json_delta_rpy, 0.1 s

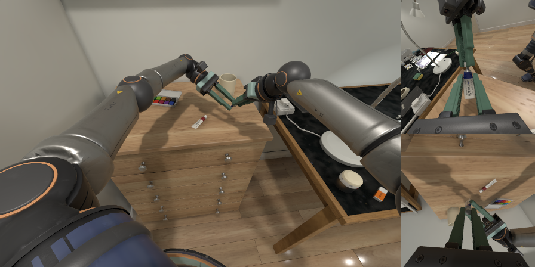R 563 243 139, 30 62 -73, -71 65 27, 13. L 575 274 114, 5 -90 -43, -94 10 -34, 22. Camera 104 50 481, 55 43 -71, 61 -79 0

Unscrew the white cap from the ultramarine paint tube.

{"right": {"position": {"x": -0.5, "y": -2.6, "z": 2.7}, "grip": 0.15}, "left": {"position": {"x": 0.0, "y": -0.1, "z": 0.0}, "grip": 0.26}}
